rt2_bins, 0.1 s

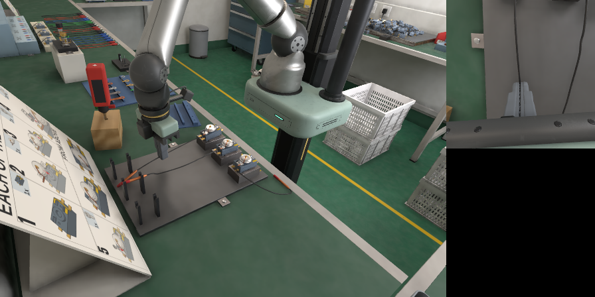R 543 97 50, -10 -1 -100, -14 99 0, 0. Base. Camera 772 632 503, -50 -63 -60, -82 57 8

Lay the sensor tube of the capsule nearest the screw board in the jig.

0 129 128 127 128 129 128 255 128 128 128
